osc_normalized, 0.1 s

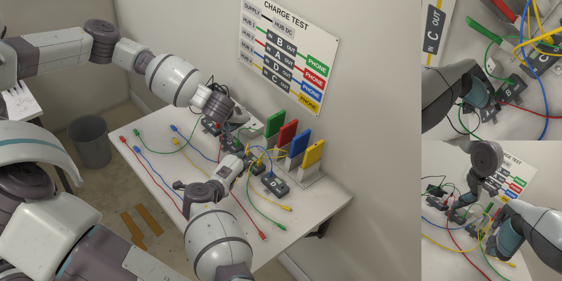R 608 -128 900, 56 14 -82, 79 20 57, 10, tips 24 37 133, 26 80 135, 9 54 93. L 737 81 860, -4 44 -90, -100 5 7, 0, tips 25 -44 153, 24 -71 155, 9 -54 81. Base. Camera 73 -696 1882, 41 55 -73, 80 -60 0

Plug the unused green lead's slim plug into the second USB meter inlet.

[0.000, 0.000, 0.000, 0.000, 0.000, 0.000, 0.83, 0.000, 0.000, 0.000, 0.000, 0.000, 0.000, 0.000, 0.000, 0.000, -0.005, 0.001, -0.001, 0.005, 0.011, -0.029, 1.00, 0.000, 0.000, 0.000, 0.000, 0.000, 0.000, 0.000, 0.000, 0.000, 0.000, 0.000, 0.000]
